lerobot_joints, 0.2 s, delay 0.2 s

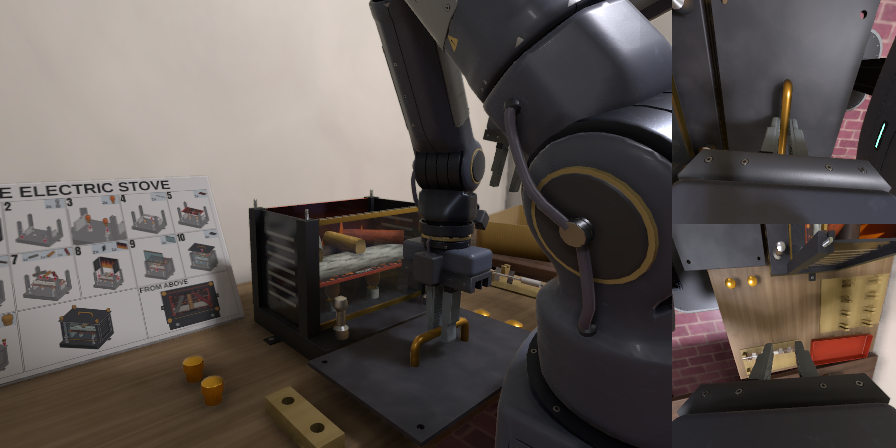R joints -18 1 -12 118 -26 53 -71, 385 -237 252, 20 0 -98, 98 -1 20, 30. L joints -15 40 15 130 -55 34 -11, 300 64 71, 0 0 -100, -100 1 0, 11. Torso joints 489. Base. Camera -1 492 311, 77 -62 -18, -63 -78 -1
{"right_j1.pos": -18.1, "right_j2.pos": 1.5, "right_j3.pos": -12.2, "right_j4.pos": 118.5, "right_j5.pos": -26.2, "right_j6.pos": 52.7, "right_j7.pos": -70.7, "right_grip.pos": 28, "left_j1.pos": -15.4, "left_j2.pos": 39.7, "left_j3.pos": 14.9, "left_j4.pos": 130.2, "left_j5.pos": -54.9, "left_j6.pos": 33.7, "left_j7.pos": -10.7, "left_grip.pos": 10, "t1.pos": 489.2, "forward.pos": 0.0, "left.pos": 0.0, "turn_left.pos": 0.0}

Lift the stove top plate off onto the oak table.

{"right_j1.pos": -18.0, "right_j2.pos": 1.5, "right_j3.pos": -12.2, "right_j4.pos": 118.5, "right_j5.pos": -26.2, "right_j6.pos": 52.6, "right_j7.pos": -70.7, "right_grip.pos": 28, "left_j1.pos": -17.1, "left_j2.pos": 43.2, "left_j3.pos": 11.3, "left_j4.pos": 130.2, "left_j5.pos": -59.5, "left_j6.pos": 30.2, "left_j7.pos": -6.7, "left_grip.pos": 0, "t1.pos": 489.5, "forward.pos": 0.0, "left.pos": 0.0, "turn_left.pos": 0.0}
